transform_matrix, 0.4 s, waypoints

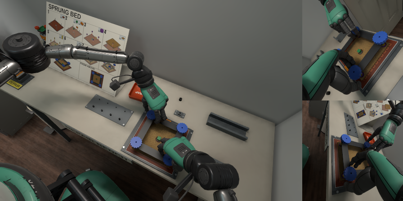R 414 -187 58, 0 0 -100, 31 95 0, 49, tips 16 15 124, 24 78 125, 6 79 125, -9 40 60, -21 39 54. L 507 -33 54, 1 0 -100, 13 99 0, 49, tips 15 -15 124, 24 -80 125, 6 -79 124, -10 -41 60, -22 -41 54. Base. Camera 257 -211 603, 45 34 -83, 65 -76 4
right matrix: -0.952 0.307 0.004 0.414 0.307 0.952 -0.003 -0.187 -0.005 -0.001 -1.000 0.058; gripper: 0.049; thumb: 0.016 0.015 0.124; index: 0.024 0.078 0.125; middle: 0.006 0.079 0.125; ring: -0.009 0.040 0.060; little: -0.021 0.039 0.054
left matrix: -0.991 0.131 0.014 0.507 0.131 0.991 -0.004 -0.033 -0.015 -0.002 -1.000 0.054; gripper: 0.049; thumb: 0.015 -0.015 0.124; index: 0.024 -0.080 0.125; middle: 0.006 -0.079 0.124; ring: -0.010 -0.041 0.060; little: -0.022 -0.041 0.054
base: 0.000 0.000 0.000

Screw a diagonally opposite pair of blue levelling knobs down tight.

right matrix: -0.941 -0.338 0.004 0.414 -0.338 0.941 0.000 -0.187 -0.003 -0.001 -1.000 0.057; gripper: 0.050; thumb: 0.016 0.014 0.124; index: 0.024 0.079 0.125; middle: 0.006 0.080 0.125; ring: -0.010 0.041 0.064; little: -0.022 0.039 0.058
left matrix: -0.867 -0.499 0.016 0.507 -0.499 0.867 -0.005 -0.033 -0.012 -0.012 -1.000 0.055; gripper: 0.050; middle: 0.006 -0.079 0.125; ring: -0.010 -0.041 0.062; little: -0.021 -0.039 0.059
base: 0.000 0.000 -0.001
